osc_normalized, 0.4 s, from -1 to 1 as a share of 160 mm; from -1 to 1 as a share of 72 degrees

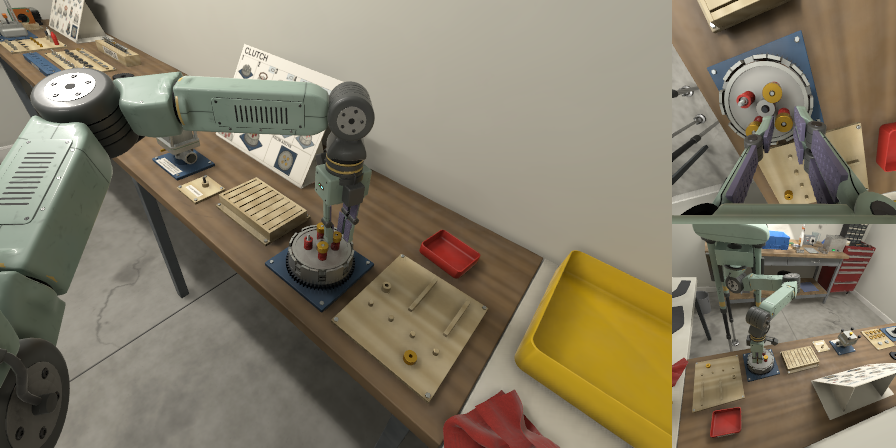R 715 95 105, 0 0 -100, 98 -19 0, 25. Base. Camera 378 -246 547, 52 54 -66, 76 -64 8

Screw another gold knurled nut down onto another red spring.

[-0.001, -0.002, 0.001, 0.002, -0.001, -0.156, 0.75, 0.000, 0.000, 0.000]
